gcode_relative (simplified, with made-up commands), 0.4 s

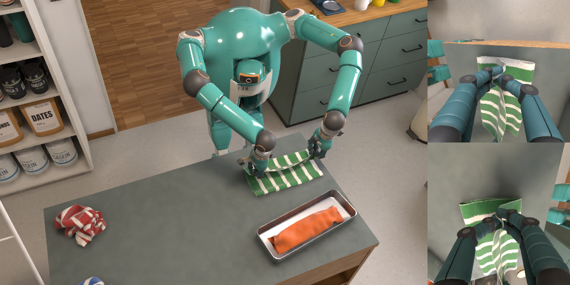R 514 -143 930, -21 1 -98, -98 2 21, 0, tips 0 -4 146, 12 4 147, -12 3 146. L 511 117 931, -20 0 -98, 98 -1 -20, 0, tips 0 2 145, 12 -1 146, -12 -5 147. Base. Camera 1280 -576 2101, -62 22 -76, 34 94 -1

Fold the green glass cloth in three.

T1 G91 G1 X14.7 Y-0.9 Z-24.2 A0.4 B4.2 C0.0 S0.0
T2 G91 G1 X14.4 Y0.5 Z-25.2 A0.1 B4.1 C-0.3 S0.5
